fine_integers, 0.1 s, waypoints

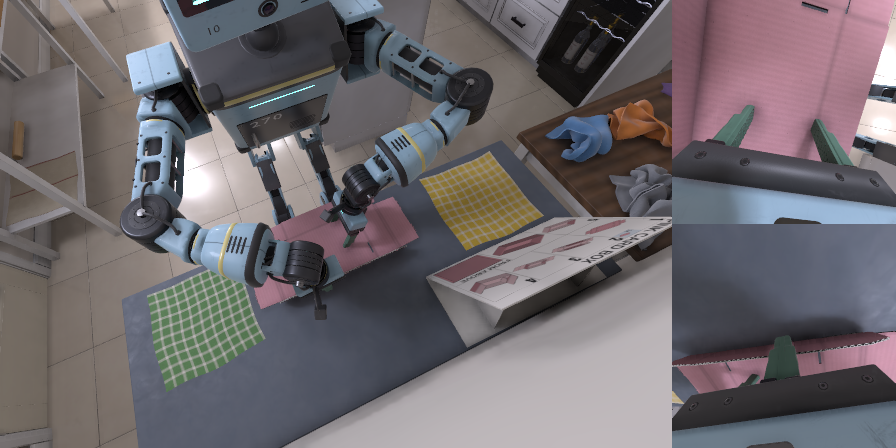R 579 -72 61, 0 14 -99, 1 -99 -14, 0. L 432 26 17, 0 -30 -95, -100 -1 0, 80. Base. Camera 798 -92 819, -44 13 -89, 39 92 -6
57927,-7232,6145,-30019,-222,-4,0,43239,2601,1709,20693,-20441,3213,8023,0,0,0

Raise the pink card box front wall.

56088,-7298,6358,-30017,-223,32,181,43236,2593,926,20655,-20495,3212,8023,-26,-7,-2
